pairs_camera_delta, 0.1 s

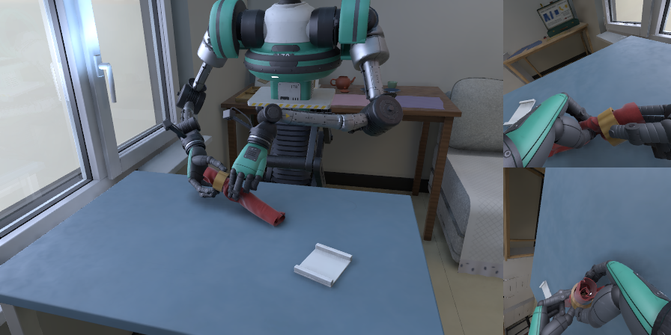R -90 34 988, 77 30 -56, -39 92 -4, 45, tips 14 15 124, 24 75 125, 7 75 126, -10 43 56, -22 42 51. L -44 69 957, -25 86 45, 27 -38 88, 0, tips 15 -35 125, 24 -49 125, 6 -49 126, -10 -42 56, -22 -42 51. Base. Camera 478, -3 -92 -39

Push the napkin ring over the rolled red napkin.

R: position x=+0 y=+0 z=+0 grip=-15 thumb thumb_x=+1 thumb_y=+19 thumb_z=-3 index index_x=-1 index_y=-8 index_z=-1 middle middle_x=+0 middle_y=-11 middle_z=-3 ring ring_x=+0 ring_y=-1 ring_z=+0 little little_x=+0 little_y=+0 little_z=+0 | L: position x=+0 y=+0 z=+0 grip=+1 thumb thumb_x=+1 thumb_y=+6 thumb_z=-1 index index_x=+2 index_y=-15 index_z=+2 middle middle_x=+0 middle_y=-15 middle_z=+0 ring ring_x=+0 ring_y=+0 ring_z=+3 little little_x=+1 little_y=+2 little_z=+2 | base forward=+0 left=+0 turn_left=+0.0
